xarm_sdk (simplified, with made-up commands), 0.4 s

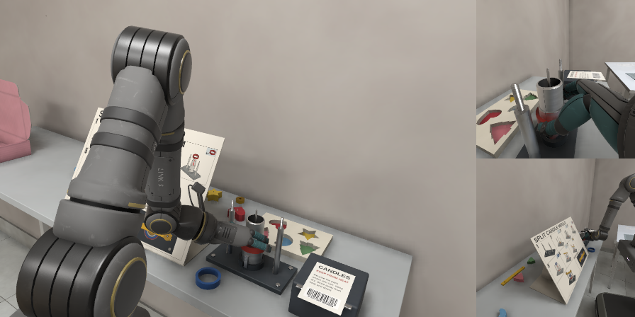R 447 -109 871, 72 -30 -63, -29 -95 12, 50, tips 14 8 105, 18 67 105, 4 73 106. Base. Camera -195 -219 1313, 91 22 -36, 26 -96 7
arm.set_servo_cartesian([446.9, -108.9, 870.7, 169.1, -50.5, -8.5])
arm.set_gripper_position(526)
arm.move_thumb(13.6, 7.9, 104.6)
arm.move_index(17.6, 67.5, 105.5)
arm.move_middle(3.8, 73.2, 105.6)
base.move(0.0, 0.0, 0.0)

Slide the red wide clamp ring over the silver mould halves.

arm.set_servo_cartesian([446.5, -109.5, 859.0, 169.2, -50.4, -8.5])
arm.set_gripper_position(369)
arm.move_thumb(13.9, 13.8, 104.6)
arm.move_index(16.6, 65.4, 105.5)
arm.move_middle(3.9, 68.2, 104.6)
